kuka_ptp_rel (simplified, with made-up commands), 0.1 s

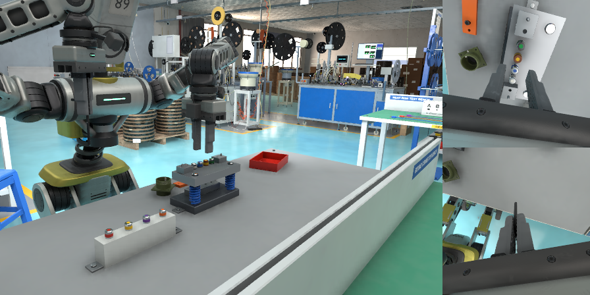R joints 121 52 -86 104 -63 112 -153, 374 -229 1052, 0 0 -100, 52 -85 0, 5. L joints 121 14 -112 84 -58 82 -29, 456 34 942, 0 0 -100, 100 -1 0, 32. Torso joints 284. Base. Camera 1033 -564 1143, -63 74 -24, 75 66 2

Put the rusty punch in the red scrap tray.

R: GRIP(0.0)
L: PTP_REL {A1 0.17, A2 0.13, A3 -0.60, A4 0.37, A5 0.17, A6 -0.56, A7 -0.12}
